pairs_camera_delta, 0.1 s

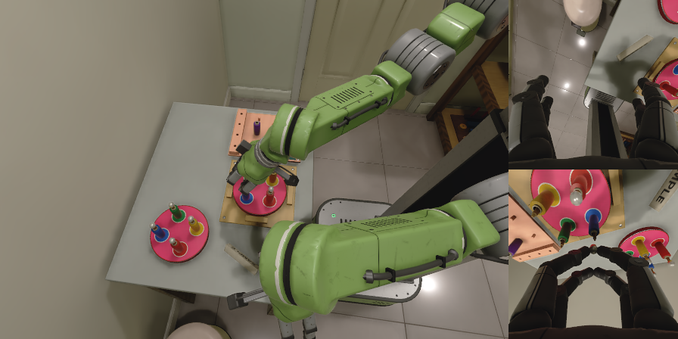R -33 15 653, -39 30 87, -42 78 -46, 9, tips 18 -11 146, 18 13 146, -18 7 145, -18 -7 144. L 53 223 486, 1 51 86, -26 -83 50, 126, tips 18 74 147, 18 -74 147, -18 -74 147, -18 74 147. Base. Camera 696, -1 -51 -86

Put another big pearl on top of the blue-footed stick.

R: position x=-2 y=+2 z=+2 rotation rx=-1.0 ry=-0.1 rz=+0.1 grip=-9 thumb thumb_x=+0 thumb_y=+5 thumb_z=-1 index index_x=+0 index_y=-7 index_z=-2 middle middle_x=+0 middle_y=-2 middle_z=-1 ring ring_x=+0 ring_y=+2 ring_z=+0 | L: position x=+0 y=+0 z=+0 | base forward=+0 left=+0 turn_left=+0.0
